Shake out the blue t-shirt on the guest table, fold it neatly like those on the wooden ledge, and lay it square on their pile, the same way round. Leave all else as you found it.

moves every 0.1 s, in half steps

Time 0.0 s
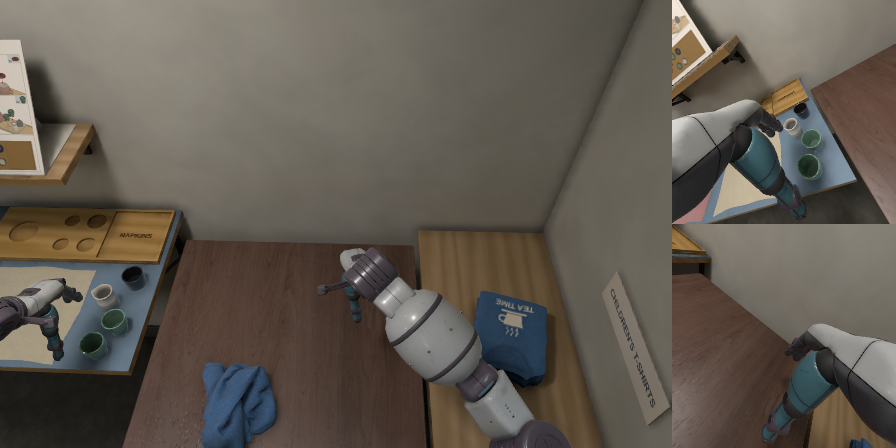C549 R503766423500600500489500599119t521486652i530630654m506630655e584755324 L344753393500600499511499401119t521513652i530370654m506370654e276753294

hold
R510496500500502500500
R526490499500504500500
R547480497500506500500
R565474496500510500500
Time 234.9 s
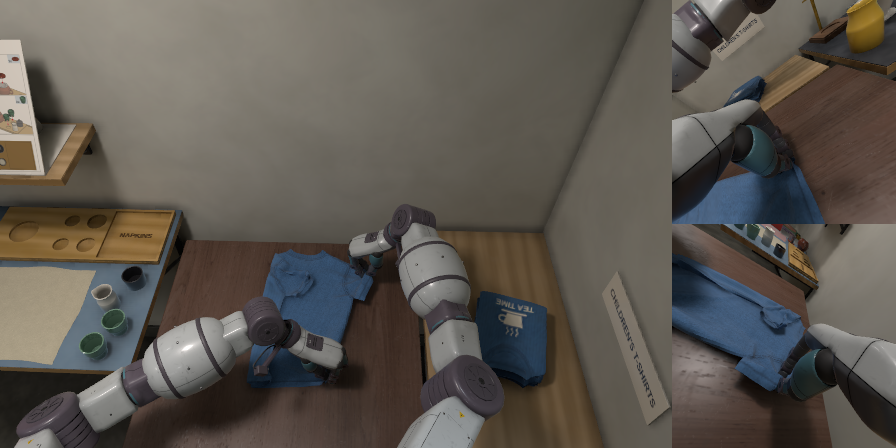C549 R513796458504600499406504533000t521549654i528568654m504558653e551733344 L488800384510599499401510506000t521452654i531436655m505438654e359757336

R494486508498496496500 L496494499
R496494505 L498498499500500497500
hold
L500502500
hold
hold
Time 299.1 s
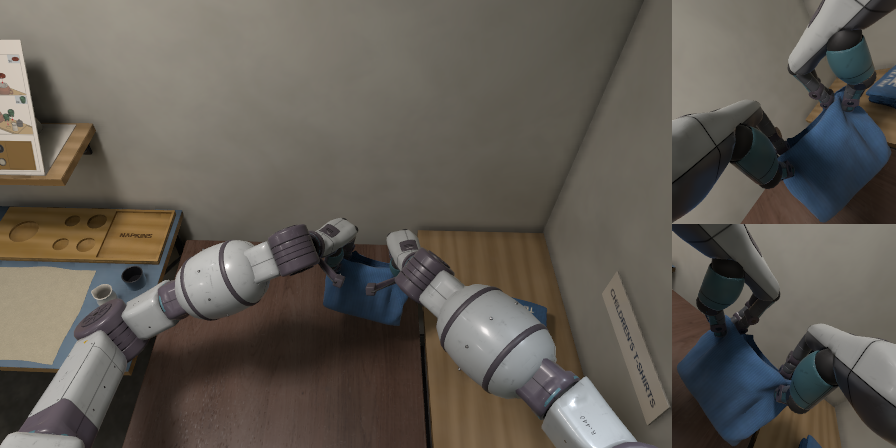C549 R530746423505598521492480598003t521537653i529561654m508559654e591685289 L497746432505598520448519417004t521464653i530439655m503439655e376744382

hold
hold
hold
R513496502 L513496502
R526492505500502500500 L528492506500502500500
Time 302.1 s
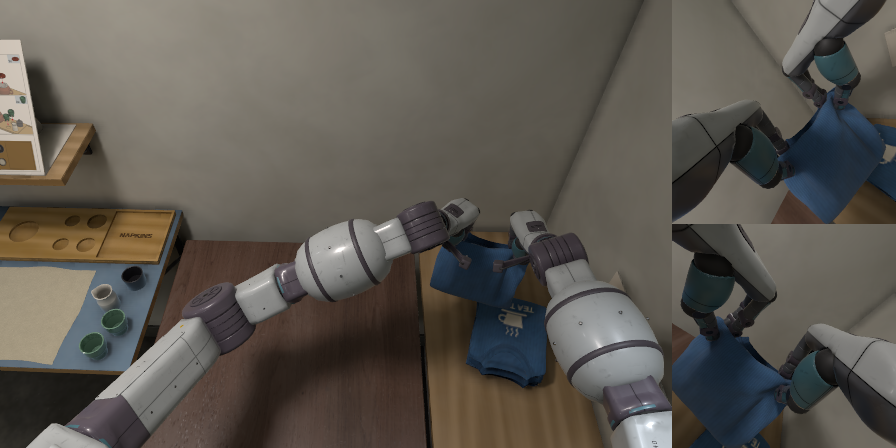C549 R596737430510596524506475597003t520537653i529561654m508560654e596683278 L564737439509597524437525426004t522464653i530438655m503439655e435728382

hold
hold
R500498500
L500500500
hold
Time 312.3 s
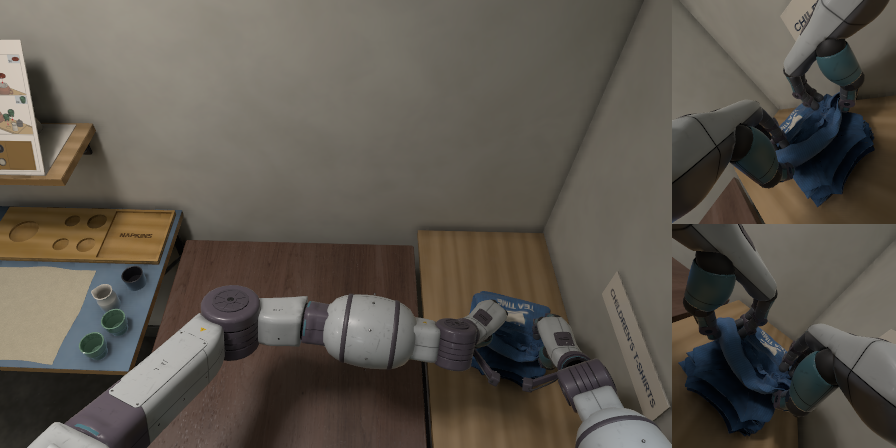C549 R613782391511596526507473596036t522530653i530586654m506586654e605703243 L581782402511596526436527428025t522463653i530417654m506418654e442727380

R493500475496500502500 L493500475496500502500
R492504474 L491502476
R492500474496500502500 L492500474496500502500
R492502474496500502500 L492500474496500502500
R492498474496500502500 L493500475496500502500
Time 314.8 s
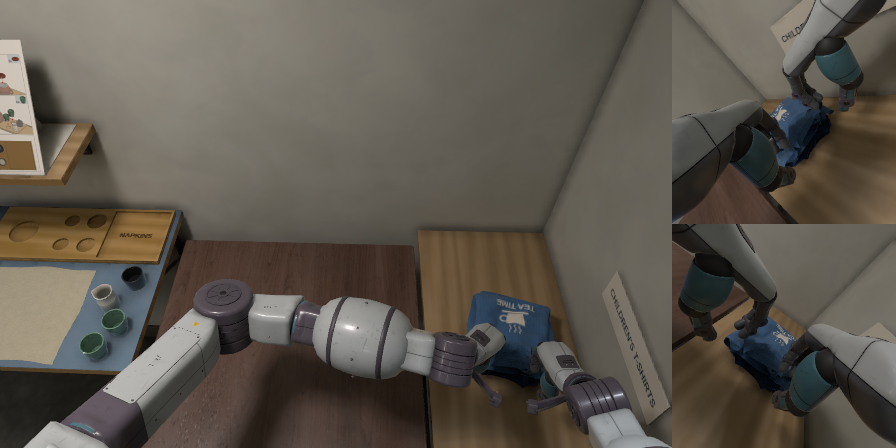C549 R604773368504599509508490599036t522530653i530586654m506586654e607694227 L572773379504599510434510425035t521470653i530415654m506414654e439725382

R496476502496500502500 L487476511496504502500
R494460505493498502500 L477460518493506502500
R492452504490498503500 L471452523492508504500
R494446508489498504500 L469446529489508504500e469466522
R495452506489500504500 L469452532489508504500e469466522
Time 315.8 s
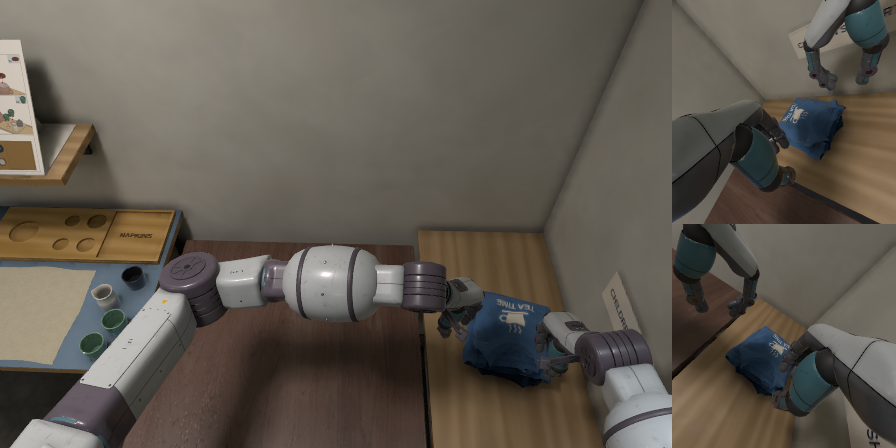C549 R602751371499600495508505600036t522530653i530586654m506586654e607688234 L558753394498600498424497435035t521470653i530415654m506414654e425714390

R498462509493502500500e499478522 L467470548498510503500e468474513
R498464509492502501500 L468472551496508505500
R498464509492502501500 L466474552496508505500
R497468510493502500500 L467478555498508503500
R497470510493502500500 L468480556498508503500
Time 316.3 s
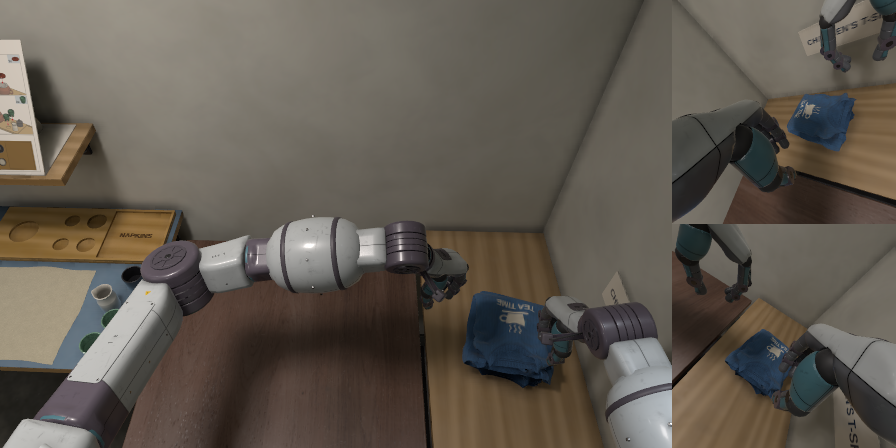C549 R602742373499599489510511599036t522530653i530586654m506586654e606683239 L549746407494600496419493441035t521470653i530415654m506414654e417709393

R500476507493502500500 L472486549496508502500
R501484506 L481490536
R499492504 L489498519499502502500
hold
L500500500
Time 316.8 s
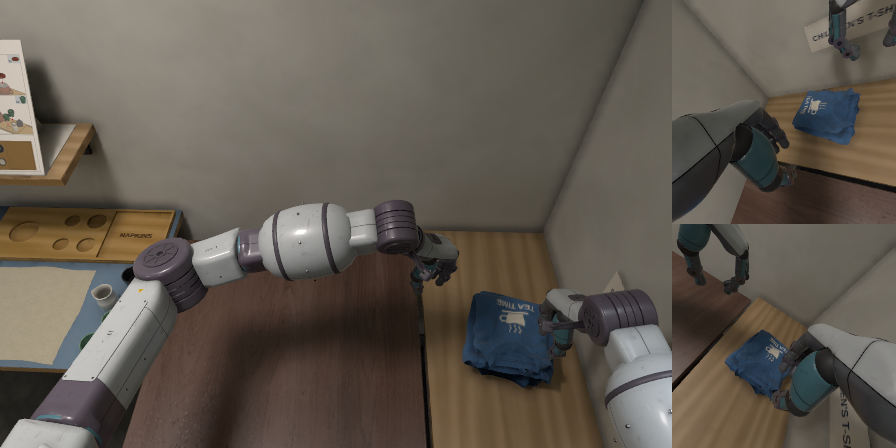C549 R602740374499599486510514599036t522530653i530586654m506586654e606682242 L545745413493600495418491444035t521470653i530415654m506414654e414708394

hold
Rt500498500i500502500m500502500 L500500500t500501500i500498500m500499500
R492500501t500494500i500506500m500506500 L492500501t500505500i500495500m500495500
R483500503t500491500i500509500m500509500 L482500501501500498500t500508500i500492500m500492500
R470498503t500489500i500511500m500510500 L468498503t500511500i500490500m500490500e464498506
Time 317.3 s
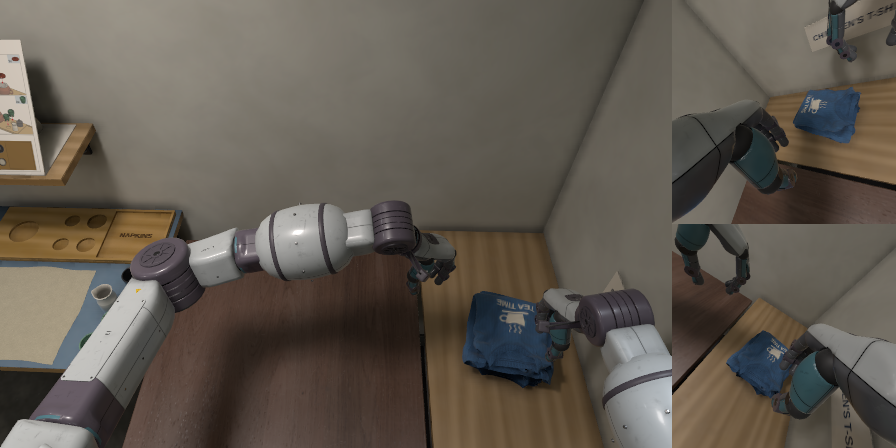C549 R600740374499599487510514599049t521524653i530593654m506593654e606682242 L543745414493600495418492444047t521475653i530409654m506408654e413708394

R462496504t500488500i500511500m500511500 L459498505t500511500i500489500m500489500e458496506
R458496506t500488500i500511500m500511500 L455496504t500512500i500489500m500489500
R458498506502500501500t500488500i500511500m500511500e498492509 L455498504t500512500i500489500m500489500
R459498505t500489500i500511500m500511500 L456498505500500500500t500512500i500489500m500489500
R459498505503500500500t500489500i500511500m500511500 L458498504t500511500i500489500m500489500
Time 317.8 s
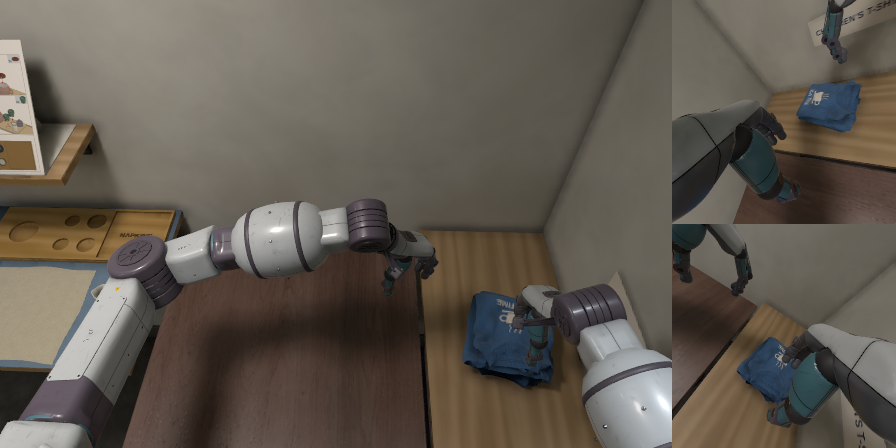C549 R589739376499599487510513599084t521506653i530610654m506610655e606680244 L532744415494600496417492444082t521493653i530391655m506391655e401708396

R458498506t500489500i500511500m500511500 L455498504500500500500t500511500i500489500m500489500
R458498506t500488500i500511500m500511500 L455496504t500511500i500489500m500489500
R458498506t500489500i500511500m500511500 L456496505t500511500i500493501m500489500
R458500506502500501500t500489499i500506501m500511500 L456498505501500498500t500511499i500489499m500489500
R459498505i500505500 L456498505t500508499i500491499m500491500e454496498
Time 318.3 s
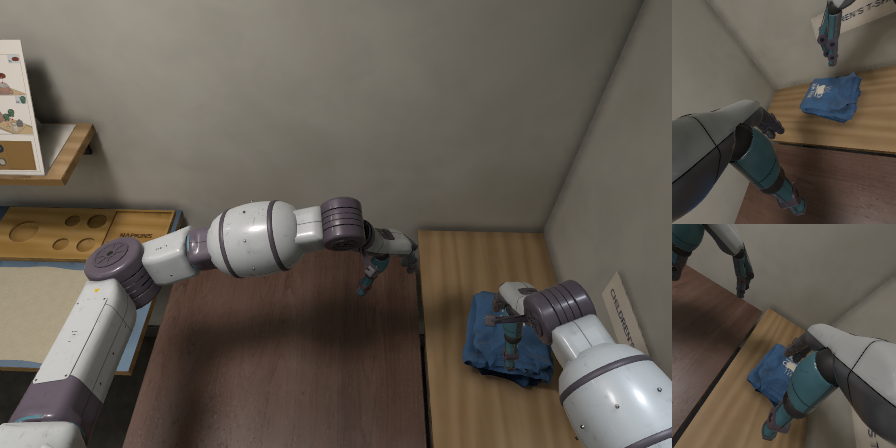C549 R578738378499599489510511599119t521488652i530627655m505628655e605681247 L520743416495600497417494444117t521511653i530374655m506373655e390709396

R462498504i500503499 L455498504
R459496505e497490515 L456496505
R458500506503500500500e497492515 L456500505
R457498508 L456498505
R459500505 L455500504500500500500
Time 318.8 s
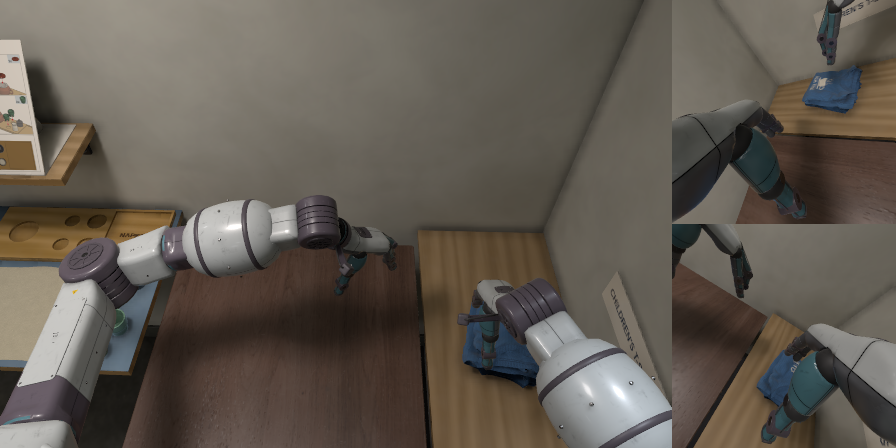C549 R568738379499600490511510599119t521486652i530629654m505630655e605679250 L509743417495600497417494444119t521513652i530372654m505370655e379708395

R461494506 L456494505
R461496506 L458498504
R466498505502500501500 L466498502
R475500504 L475498504500500500500
R487500501 L486500502
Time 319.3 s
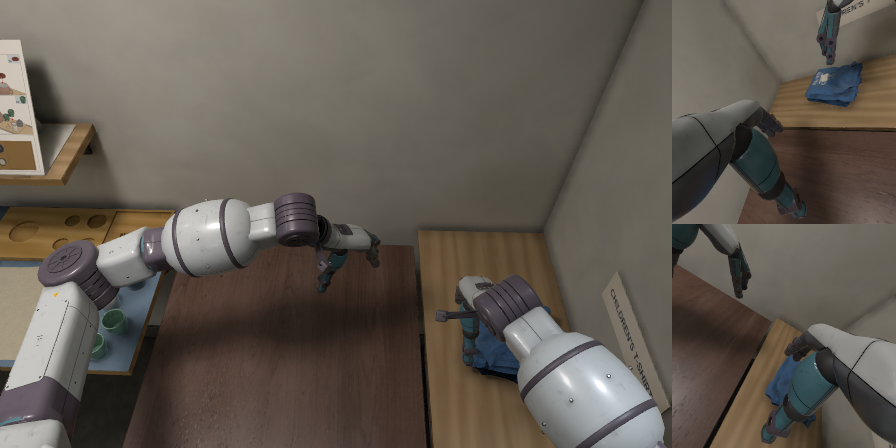C549 R559737381499600491511509599119t521486652i530629654m505630655e604679254 L500742419495600497417495444119t521513652i530372654m505370655e369708393

hold
hold
hold
hold
hold
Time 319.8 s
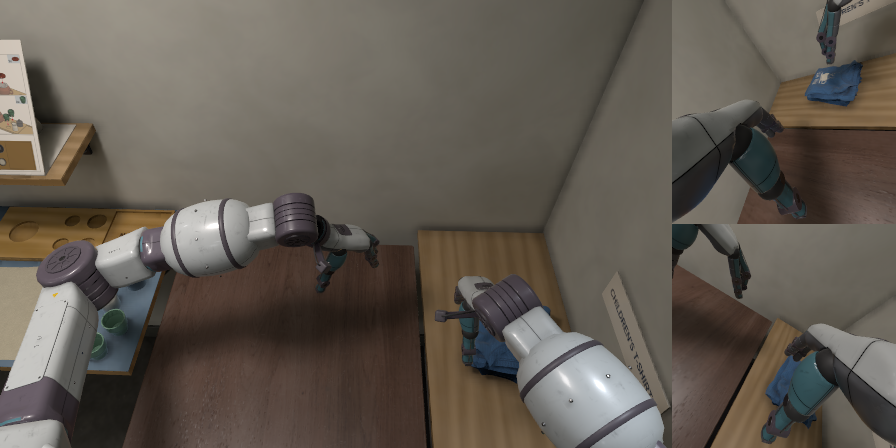C549 R559737381499600491511509599119t521486652i530629654m505630655e604679254 L500742419495600497417494444119t521513652i530372654m505370655e368708393

hold
hold
hold
hold
hold
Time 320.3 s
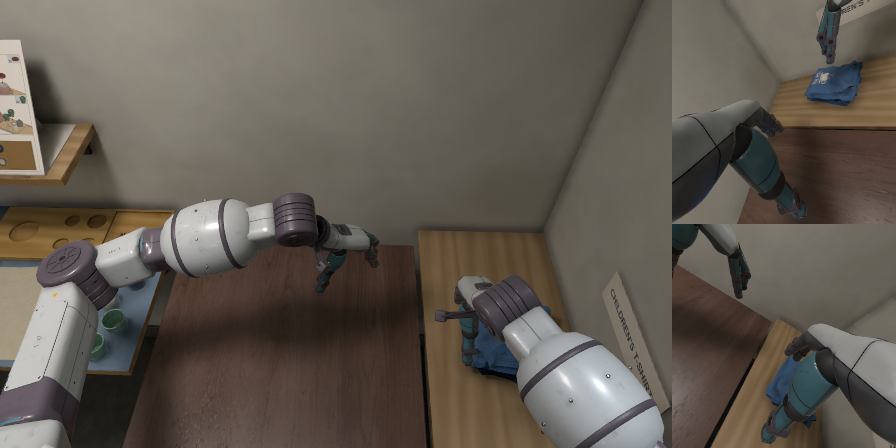C549 R559737381499600491511509599119t521486652i530629654m505630655e604679254 L500742419495600497417494444119t521513652i530372654m505370655e368708393

done
